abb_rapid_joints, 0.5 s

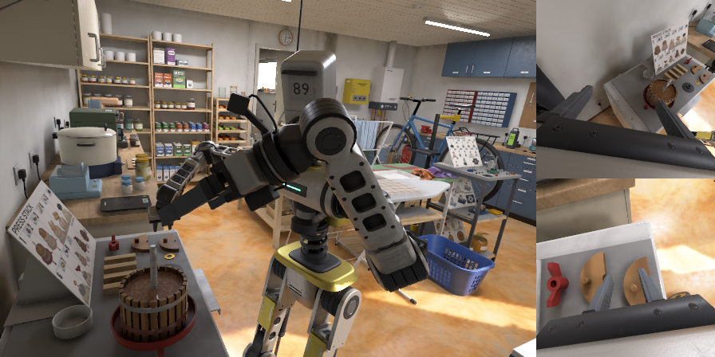R joints 96 85 -119 118 -122 96 140, 302 -492 39, -12 -54 -83, -98 22 0, 44. L joints 90 43 -33 71 -87 94 -34, 561 251 431, 49 -64 -59, -85 -49 -18, 110. Torso joints 464. Base. Camera 766 631 601, -64 -72 -28, -76 65 7
T_ROB_R: MoveAbsJ [96.5,84.9,-118.6,118.0,-122.5,96.0,140.2], vmax, fine, tool0;
T_ROB_R: g_MoveTo 43.9;
T_ROB_L: MoveAbsJ [89.7,42.7,-33.4,71.4,-87.3,94.1,-34.2], vmax, fine, tool0;
T_ROB_L: g_MoveTo 110.0;
Set_torso [464.4];
Set_base [0.0,0.0,0.0];

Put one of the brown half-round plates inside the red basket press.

T_ROB_R: MoveAbsJ [94.9,83.1,-118.9,119.2,-122.5,95.3,143.5], vmax, fine, tool0;
T_ROB_L: MoveAbsJ [89.7,42.6,-33.4,71.3,-87.3,94.1,-34.2], vmax, fine, tool0;
